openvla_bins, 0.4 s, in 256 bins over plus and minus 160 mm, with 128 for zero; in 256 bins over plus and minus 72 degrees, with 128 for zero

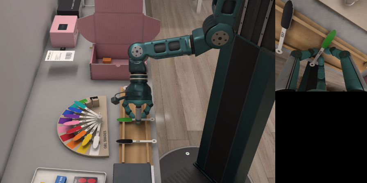R 0 93 1253, -3 77 64, -3 -64 77, 22, tips 0 -20 152, 17 10 152, -17 10 152. Base. Camera 897, 3 -77 -64

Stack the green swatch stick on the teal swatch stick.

128 128 128 128 128 128 19 128 130 129 123 125 128 133 125 128 128 128 128
